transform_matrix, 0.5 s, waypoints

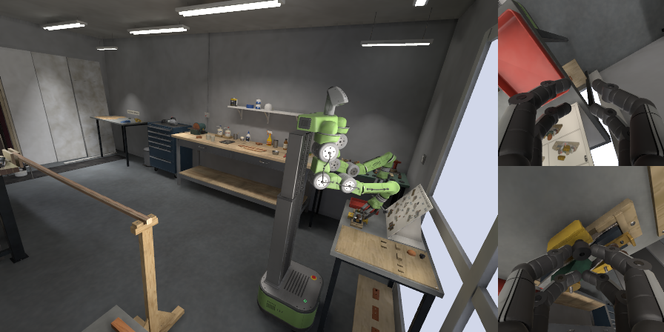R 368 103 56, -39 8 -92, -56 -82 16, 19, tips 18 -17 147, 18 19 146, -18 8 144, -18 -7 143. L 441 476 135, 0 0 -100, 54 84 -1, 26, tips 18 21 146, 18 -21 147, -18 -21 147, -18 21 147. Base. Camera 278 -1432 766, -44 84 -32, 87 49 8
right matrix: 0.736 -0.557 -0.386 0.368 -0.573 -0.815 0.083 0.103 -0.361 0.160 -0.919 0.056; gripper: 0.019; thumb: 0.018 -0.017 0.147; index: 0.018 0.019 0.146; middle: -0.018 0.008 0.144; ring: -0.018 -0.007 0.143
left matrix: -0.839 0.545 -0.004 0.441 0.545 0.838 -0.004 0.476 0.001 -0.005 -1.000 0.135; gripper: 0.026; thumb: 0.018 0.021 0.146; index: 0.018 -0.021 0.147; middle: -0.018 -0.021 0.147; ring: -0.018 0.021 0.147
base: 0.000 0.000 0.000

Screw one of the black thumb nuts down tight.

right matrix: -0.109 -0.958 -0.265 0.383 -0.988 0.074 0.139 0.110 -0.113 0.277 -0.954 0.051; gripper: 0.004; thumb: 0.019 -0.009 0.144; index: 0.018 0.008 0.143; middle: -0.018 0.007 0.143
left matrix: -0.839 0.545 -0.004 0.441 0.545 0.839 -0.003 0.476 0.002 -0.004 -1.000 0.135
